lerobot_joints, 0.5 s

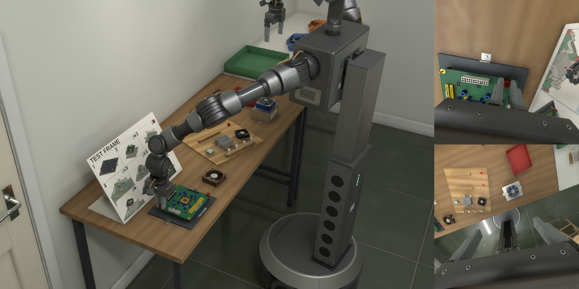R joints 154 11 -121 121 -42 45 -158, 377 -89 489, 0 0 -100, 0 -100 0, 110. L joints 73 69 -124 48 -45 25 -3, 357 760 45, 0 0 -100, 100 10 0, 13. Torso joints 857. Base. Camera -740 1876 1400, 49 -67 -56, -80 -59 1
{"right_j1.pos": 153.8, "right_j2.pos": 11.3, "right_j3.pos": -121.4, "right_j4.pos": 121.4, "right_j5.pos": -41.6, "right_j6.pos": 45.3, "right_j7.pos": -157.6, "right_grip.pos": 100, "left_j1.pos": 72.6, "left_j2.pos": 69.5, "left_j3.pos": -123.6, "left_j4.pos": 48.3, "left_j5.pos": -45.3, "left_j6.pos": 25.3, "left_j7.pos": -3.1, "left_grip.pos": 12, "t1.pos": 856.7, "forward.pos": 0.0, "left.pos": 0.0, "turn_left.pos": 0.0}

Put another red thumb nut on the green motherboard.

{"right_j1.pos": 153.9, "right_j2.pos": 11.4, "right_j3.pos": -121.4, "right_j4.pos": 121.6, "right_j5.pos": -41.6, "right_j6.pos": 45.2, "right_j7.pos": -157.5, "right_grip.pos": 100, "left_j1.pos": 76.2, "left_j2.pos": 71.3, "left_j3.pos": -123.7, "left_j4.pos": 51.1, "left_j5.pos": -48.2, "left_j6.pos": 23.3, "left_j7.pos": -4.6, "left_grip.pos": 22, "t1.pos": 856.8, "forward.pos": 0.0, "left.pos": 0.0, "turn_left.pos": 0.0}
